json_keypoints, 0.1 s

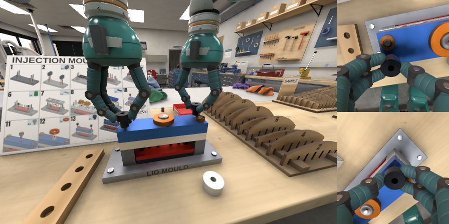R 479 -23 992, 1 1 -100, -42 -91 -2, 16, tips 0 -17 145, 12 18 146, -12 15 145. L 395 125 996, 1 0 -100, 9 -100 0, 16, tips 0 16 145, 12 -17 146, -12 -16 146. Base. Head 7 22. Camera 200 11 1079, 92 11 -37, 12 -99 0
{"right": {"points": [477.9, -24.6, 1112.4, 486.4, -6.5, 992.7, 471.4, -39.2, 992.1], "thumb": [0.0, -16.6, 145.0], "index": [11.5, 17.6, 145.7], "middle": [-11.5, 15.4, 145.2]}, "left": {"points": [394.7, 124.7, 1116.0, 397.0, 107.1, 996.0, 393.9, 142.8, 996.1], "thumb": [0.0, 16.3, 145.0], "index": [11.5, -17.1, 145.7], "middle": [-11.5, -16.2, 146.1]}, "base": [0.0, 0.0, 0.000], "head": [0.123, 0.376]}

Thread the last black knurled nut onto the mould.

{"right": {"points": [480.1, -25.4, 1111.4, 488.9, -17.8, 991.5, 472.2, -30.5, 991.3], "thumb": [0.0, 5.7, 134.1], "index": [11.5, -2.2, 137.7], "middle": [-11.5, 0.3, 139.0]}, "left": {"points": [392.7, 126.2, 1113.0, 389.2, 116.9, 992.9, 397.2, 136.6, 993.1], "thumb": [0.0, -4.6, 135.9], "index": [11.5, -1.7, 139.9], "middle": [-11.5, 1.9, 138.2]}, "base": [0.0, 0.1, 0.000], "head": [0.121, 0.376]}
